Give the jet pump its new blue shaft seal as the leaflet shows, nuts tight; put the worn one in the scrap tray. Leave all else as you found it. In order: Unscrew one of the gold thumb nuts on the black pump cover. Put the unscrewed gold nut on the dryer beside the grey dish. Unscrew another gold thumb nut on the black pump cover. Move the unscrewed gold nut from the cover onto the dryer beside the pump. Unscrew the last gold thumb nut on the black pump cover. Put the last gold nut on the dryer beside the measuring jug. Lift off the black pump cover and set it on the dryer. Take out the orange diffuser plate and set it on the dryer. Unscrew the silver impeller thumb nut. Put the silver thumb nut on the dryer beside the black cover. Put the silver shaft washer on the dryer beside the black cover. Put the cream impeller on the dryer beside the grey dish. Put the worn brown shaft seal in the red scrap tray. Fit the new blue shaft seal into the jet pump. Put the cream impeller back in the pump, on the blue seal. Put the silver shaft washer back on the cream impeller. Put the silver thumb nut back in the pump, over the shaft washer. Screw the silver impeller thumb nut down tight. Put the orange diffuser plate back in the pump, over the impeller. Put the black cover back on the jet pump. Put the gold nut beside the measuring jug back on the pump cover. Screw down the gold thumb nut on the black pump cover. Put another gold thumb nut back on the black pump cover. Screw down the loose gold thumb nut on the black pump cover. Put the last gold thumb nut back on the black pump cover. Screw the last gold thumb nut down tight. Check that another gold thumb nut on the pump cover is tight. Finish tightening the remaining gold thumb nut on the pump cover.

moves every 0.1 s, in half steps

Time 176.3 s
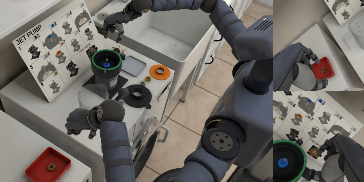C549 R496714507496600492409500542026t515519624i515575625m506544574r490541566l478539560e595674527 L479714384500600500587500451025t514481625i515426625m507457574r490460566l478461560e521686296

R522508601504490499500e546508522
R522522598506490500500
R521544588506490497500
R517564575504490499500
R513578565504490499500
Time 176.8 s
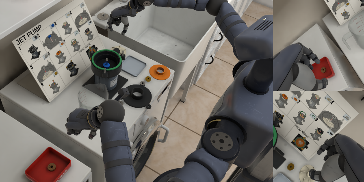C549 R501725531498600496406500533026t515519624i515575625m506544574r490541566l478539560e605680532 L479714384500600500587500451025t514481625i515426625m507457574r490460566l478461560e521686296

R513584560504490499500
R512586553504490499500e510532504
R510588548506490500500
R508582534
R505568517503498500500
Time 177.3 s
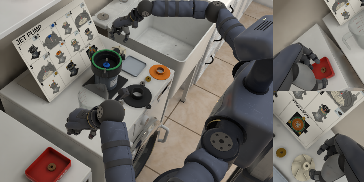C549 R504746543499600499403500526026t515519624i515575625m506544574r490541566l478539560e607690533 L479714384500600500587500451025t514481625i515426625m507457574r490460566l478461560e521687296

R501546504501498499500
R500526500
R499510499
R500502500
R500500500
hold
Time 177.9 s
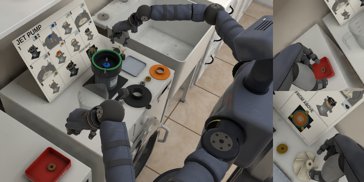C549 R504753543500600500403500525026t515519624i515575625m506544574r490541566l478539560e607693533 L479714384500600500587500451025t514481625i515426625m507457574r490460566l478461560e521687296

R500500500
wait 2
R500520500t500503500i500497500
R500540500t501514498i501486498m500500498r500500498l500500498
R501546501t500505500i500495500m501500500r500499500l501500500
R501536501t501516496i502485496m500500498r500500498l501500498
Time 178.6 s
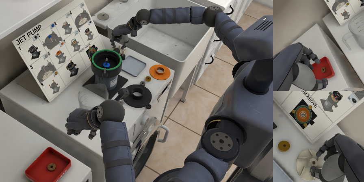C549 R504759543500600500403500525013t516527623i516566624m506544573r490541565l479539559e606696533 L479714384500600500587500451025t514481625i515426625m507457574r490460566l478461560e521687296

R500520500t499494501i499506501m500500501r500500501l500500501
Rr500500501l500500501
Rt500490502i499509502
Ri499503500
hold
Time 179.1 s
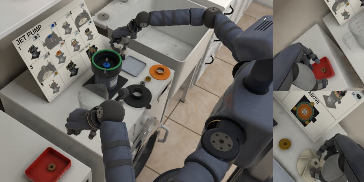C549 R504762543500600500403500525021t515522624i515572626m506544574r490540566l479539560e606697532 L479714384500600500587500451025t514481625i515426625m507457574r490460566l478461560e521687296

hold
Rt500505500i500496500
Rt500506500
Rt500506500i500495500
Rt500505500i500495500
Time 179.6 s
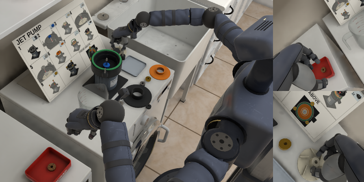C549 R504761543500600500403500525016t515526625i515569625m506544574r490540566l479539560e606697532 L479714384500600500587500451025t514481625i515426625m507457574r490460566l478461560e521687296

Rt500505500i500495500
Rt500505500i500495500
Rt501505500i501495500
Rt501506500i500499500
Rt501506498i501495498
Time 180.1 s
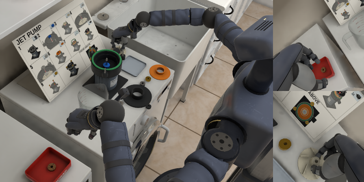C549 R504761543500600500403500525009t515530625i515565626m506544574r490540566l479539560e606697532 L479714384500600500587500451025t514481625i515426625m507457574r490460566l478461560e521687296

Rt502513496i502487496m500500498r500500497l500500498
Rt502518493i503479493m500500497l501500497
Rt502519493m500500497r500500497
Rt502520493m500500497r500500497l501501497
Rm500500497r500500497
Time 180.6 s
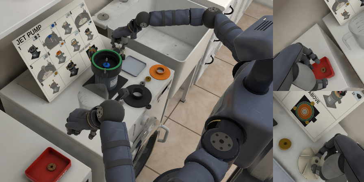C549 R504762543500600500403500525007t515531624i515563625m506544571r490540563l479539556e606697532 L479714384500600500587500451025t514481625i515426625m507457574r490460566l478461560e521687296

R500496500m500500497r500500497l500500498
R500478500m500500497r500500497l500500498
R500456497e501474504
R499428490m500500497r500501497l500501498
R496412479
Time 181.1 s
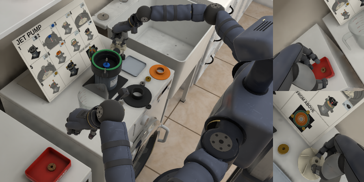C549 R504751542500600500403500525007t515531624i515563625m506544566r490541558l479540553e607692533 L479714384500600500587500451025t514481625i515426625m507457574r490460566l478461560e521687296

R492406466m500500497l500501498
R491410456
R490410452m500501498r499501499l500501499e490454496
R490410452
R488412447
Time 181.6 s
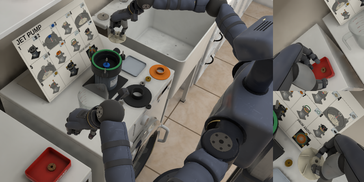C549 R502729532500600500403500525008t515531624i515563625m507545563r490542556l478542551e606682533 L479714384500600500587500451025t514481625i515426625m507457574r490460566l478461560e521687296

R487418440t502519494r500502499
R485436429
R481456416
R480478406e462476481
R478492402e459480478
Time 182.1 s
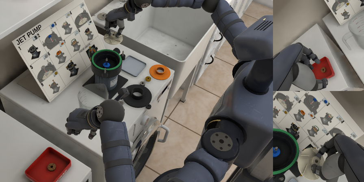C549 R497714509500600500403500525008t515531624i515563625m507545563r490543556l478542551e598674529 L479714384500600500587500451025t514481625i515426625m507457574r490460566l478461560e521687296

R478498402e453484473
R480502403e454490472
R483500422e462488475
R487500443e469494479
R494498467
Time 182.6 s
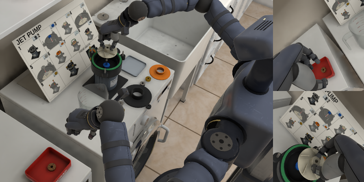C549 R492714488500600500403500525008t515531624i515563625m507545563r490543556l478542551e587671522 L479714384500600500587500451025t514481625i515426625m507457574r490460566l478461560e521686296

R498502483
R500500494
R500500497
hold
hold
R500514500
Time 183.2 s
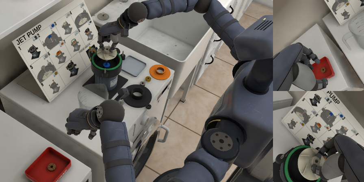C549 R492714487500600500403500525008t515531624i515563625m507545563r490543556l478542551e586671521 L479714384500600500587500451025t514481625i515426625m507457574r490460566l478461560e521686296

R501528499
R501532499
R501528501
R501524501
R500524500
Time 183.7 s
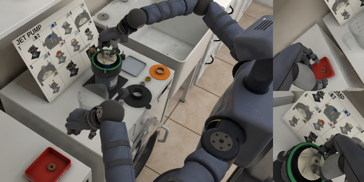C549 R492721487500600500403500525008t515531624i515563625m507545563r490543556l478542551e586674522 L479714384500600500587500451025t514481625i515426625m507457574r490460566l478461560e521686296

R500530500
R500538500
R500538500e499514501
R500532500e497510500
R500518500e501506501
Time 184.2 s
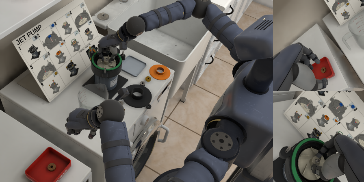C549 R492730487500600500403500525008t515531624i515563625m507545563r490543556l478542551e586678522 L479714384500600500587500451025t514481625i515426625m507457574r490460566l478461560e521686296

Re500502500
hold
hold
Rt501515496i503485495
Rt500505499i501495499
